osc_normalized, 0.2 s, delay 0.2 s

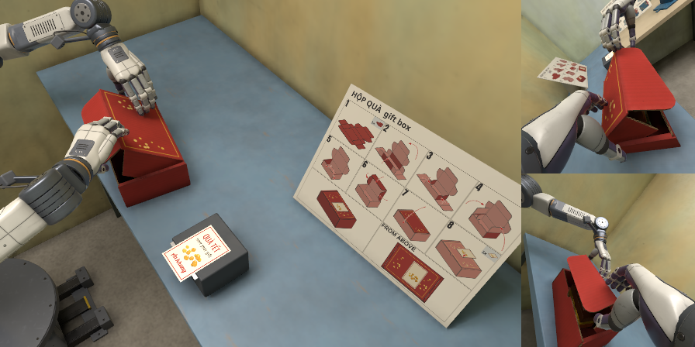R 593 -48 971, 21 55 -81, 29 76 59, 60, tips 15 9 124, 21 84 125, 4 84 126, -12 84 122, -28 87 109. L 639 157 926, 7 -12 -99, -47 87 -14, 92, tips 15 7 125, 20 -101 125, 4 -100 125, -13 -101 122, -27 -97 106. Camera 781 -718 1604, 14 64 -76, 98 -22 -1

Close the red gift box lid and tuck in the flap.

[-0.131, 0.117, -0.087, 0.037, -0.025, -0.234, -0.24, 0.000, 0.000, 0.000, 0.000, 0.000, 0.000, 0.000, 0.000, 0.000, 0.000, 0.000, 0.000, 0.000, 0.000, 0.000, 0.000, -0.001, 0.000, 0.000, 0.000, 0.000, -0.92, 0.000, 0.000, 0.000, 0.007, -0.001, 0.001, 0.000, 0.000, 0.000, 0.000, 0.000, 0.000, 0.000, 0.000, 0.000]
